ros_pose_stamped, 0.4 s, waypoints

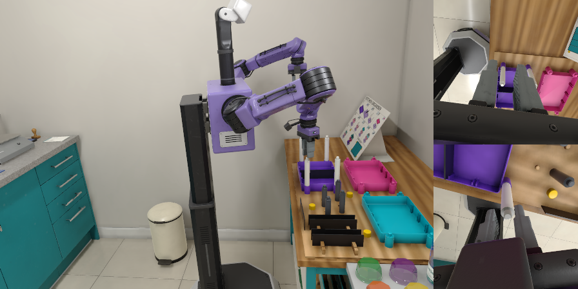R 363 -85 1017, 1 0 -100, 28 -96 0, 25. L 439 360 1220, 0 0 -100, 96 -28 0, 25. Base. Camera -27 -1362 1550, 0 94 -33, 100 -4 -9
right_pose: {position: {x: 0.3627, y: -0.0852, z: 1.0168}, orientation: {x: 0.990, y: 0.139, z: 0.004, w: 0.001}}
right_gripper: {position: 0.0247}
left_pose: {position: {x: 0.4395, y: 0.3598, z: 1.2195}, orientation: {x: -0.799, y: -0.601, z: 0.000, w: 0.001}}
left_gripper: {position: 0.0247}
base: {forward: 0.0000, left: 0.0000, turn_left: 0.000}

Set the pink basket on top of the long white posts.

right_pose: {position: {x: 0.4996, y: -0.0317, z: 1.0388}, orientation: {x: 0.932, y: 0.362, z: 0.003, w: 0.002}}
left_pose: {position: {x: 0.4393, y: 0.3600, z: 1.2191}, orientation: {x: -0.799, y: -0.601, z: 0.000, w: 0.001}}
